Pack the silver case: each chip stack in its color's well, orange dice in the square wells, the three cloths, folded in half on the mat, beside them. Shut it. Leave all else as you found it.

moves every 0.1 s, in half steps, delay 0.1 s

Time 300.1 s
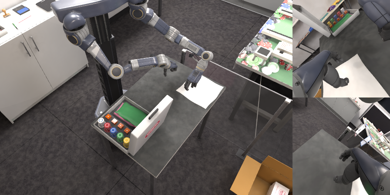C553 R535801534501600501569499573060t515510625i524584626m506584626r490541566l478539559e446746486 L570801500499600499569501572059t515490624i524416625m506416625r490460566l479461560e538746571

hold
hold
R497498499 L496498500
hold
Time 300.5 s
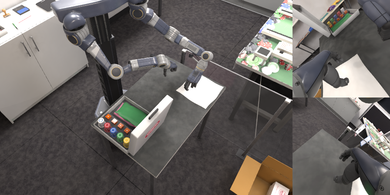C553 R534801533501600501569499573060t515510625i524584626m506584626r490541566l478539559e445746486 L570801500499600499569501572059t515490624i524416625m506416625r490460566l479461560e538746571

hold
B503502501
B511506502
B523512504
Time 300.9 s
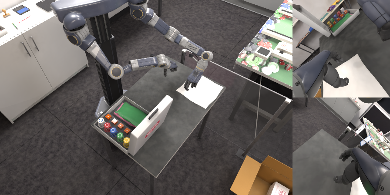C553 R535800533501600501569499573060t515510625i524584626m506584626r490541566l478539559e446746485 L570801500499600499569501572059t515490624i524416625m506416625r490460566l479461560e538746571

B534519506
B542523507
B546525508
B546525508
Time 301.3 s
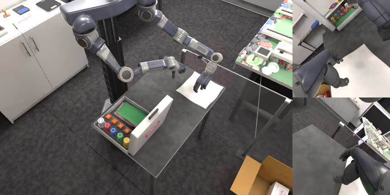C553 R553801527501600501567499574060t515510625i524584626m506584626r490541566l478539559e462746479 L588801495499600499568501574059t515490624i524416625m506416625r490460566l479461560e552746566

B542523507
B535518506
R490496503 B525513505
B513507503
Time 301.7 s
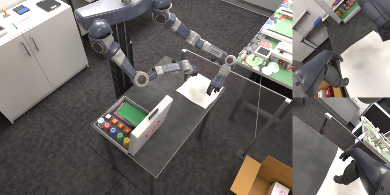C553 R571801521500600501566499575060t515510625i524584626m506584626r490541566l478539559e482746470 L608801489499600499566501575059t515490624i524416625m506416625r490460566l479461560e571746560

hold
hold
hold
hold
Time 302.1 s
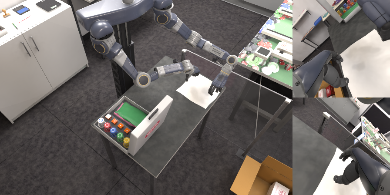C553 R572800521501600501565499576060t515510625i524584626m506584626r490541566l478539559e486747469 L609800489499600499566501575059t515490624i524416625m506416625r490460566l479461560e574747559

hold
hold
hold
hold
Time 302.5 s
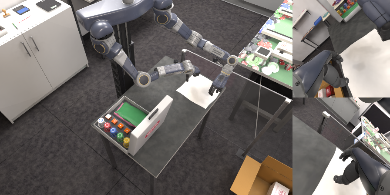C553 R573801520501600501565499576060t515510625i524584626m506584626r490541566l478539559e486746469 L610801489499600499566501575059t515490624i524416625m506416625r490460566l479461560e575746559

hold
hold
R498506501 L498504501
R498512501 L497512499
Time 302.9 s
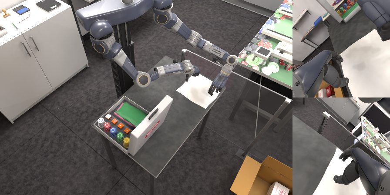C553 R573801520501600501565499576060t515510625i524584626m506584626r490541566l478539559e486746469 L609801489499600499566501575059t515490624i524416625m506416625r490460566l479461560e574746559

R498518501 L497520499
R498524501 L498524501
R496526502 L496524502
R496526502 L496524502
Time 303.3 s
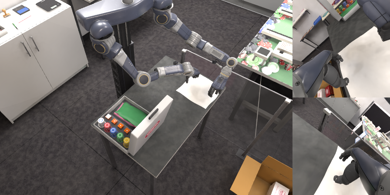C553 R573806520501600501565499576060t515510625i524584626m506584626r490541566l478539559e486747470 L609806489499600499566501575059t515490624i524416625m506416625r490460566l479461560e574747558

R496524502 L498522501
R496520500501500497500 L497518499
R497514499 L497514499
R498508501 L496508500
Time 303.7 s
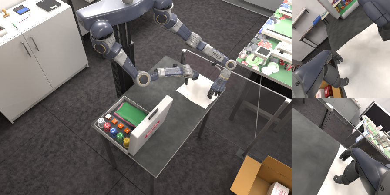C553 R573811521501600501565498576060t515510625i524584626m506584626r490541566l478539559e485748472 L609811489499600499566501575059t515490624i524416625m506416625r490460566l479461560e573747556

L496502502
hold
R497498499
hold
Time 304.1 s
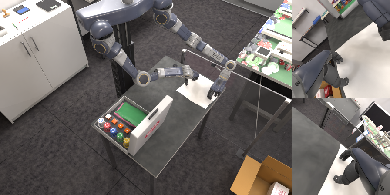C553 R573812521502600501565498576060t515510625i524584626m506584626r490541566l478539559e485749473 L609812489499600499566501575059t515490624i524416625m506416625r490460566l479461560e573748556

L497498499
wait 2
R496500502 L496500502
R496502502 L496502502
R496504500 L496504502
R497504499 L497504499
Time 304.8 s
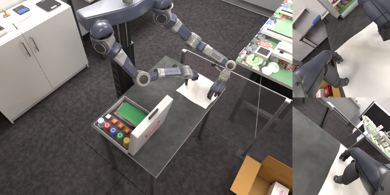C553 R573812521502600501565498576060t515510625i524584626m506584626r490541566l478539559e485749473 L609813489499600499566501575059t515490624i524416625m506416625r490460566l479461560e573748556

R497504499 L497502499
R497504499 L497502499
L496502500501500497500
R496506500 L496502500
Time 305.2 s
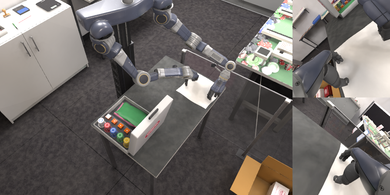C553 R573813521502600502565498576060t515509625i524584626m506584626r490541566l478539559e485749473 L609814489499600499566501575059t515490624i524416625m506416625r490460566l479461560e573748555

hold
L498502501
hold
Rm500500499 Lm500499501
Lt500500501i500499501
hold
Rt500503500m500498500 Lt499499501i500501501m500500501
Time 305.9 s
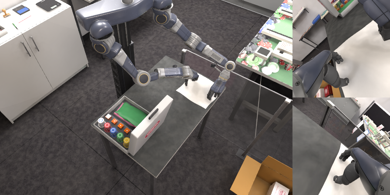C553 R573813521502600501565498576060t515509625i524584626m506584625r490541566l478539559e486749473 L609814489500600499566500575059t515491624i524416626m506416625r490460566l479461560e573748555

Rt501509500i500497500m500496500r500500498l501500499 Lt500499500i500499500
Rt501516498i499493499m500492499r500500497l501500497 L496506500t500493499i500503499m500504499r500500499l500500499
Rt502523497i499489499m500490498 Lt501485498i499506499m500507498r500500497l500500497
Rt501522497i499491499m500491498r500500497 Lt501477497i499510499m500511498l501500497
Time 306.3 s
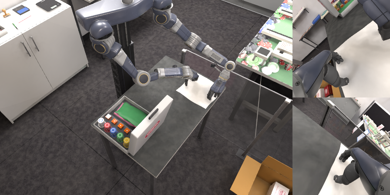C553 R573813520501600501565499576050t515513624i523579625m506578624r490541564l479539557e486749473 L609814489500600499566500575057t515489624i524417625m506418625r490460565l479461559e573748555

Rt501514498i500494499m500494499r500500497l501501498 L498504501i499510499m500509499r500500497
Rt500505500i500498500m500498501r500500498l500500498 Lt500489498i499511499m500507499r500500497l501499497
Rt500494501i500501500m500503501r500500501l500500501 Lt500499500i500510499m500504500
Rt499487502i501505501m500507502r500499503 Lt499504501i500508500m500502501r500500497
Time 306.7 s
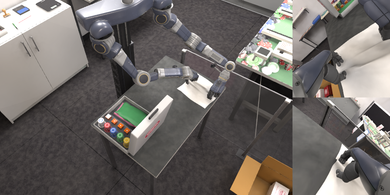C553 R573814521502600501565498576028t516529622i523573625m506571624r490540561l479540555e485749473 L609814488500600499566501575028t516468622i523422625m506429623r490460561l479460555e573748555

Rt499485502i501506501m500508502 L500504504502500499500t499505501m500500501r500499497l500500498
Rt499485502i501506501m500505501r500500502l500500502 Lt499504501r500499498l500499498
Rt500485501i500504500r500500502 Lt500504501r500499500l500499500
Rt500486501i500501500l500500502 Li500505500m500499501r500499502l500500501
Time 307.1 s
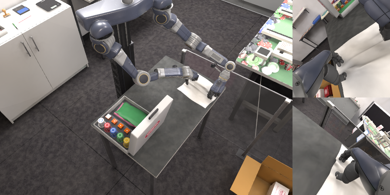C553 R573813521502600502565497576043t515521624i524579626m506579626r490540564l479539557e485749473 L609814488499600499566501575032t515473623i524423625m506430624r490459558l479459553e573748555

Rt500486501r500500501 Lt500503501r500500503l500501502
R494506496l500500501 Lt500503501r500500503l500501503
Rt500489500
Rt500501500i500499500m500499500 Lt500503500i500504499m500499500r500500502
Rt500508499i500496499m500497499r500501499l501500499 Lt500505500i500502499m500497500r500500502l501500502
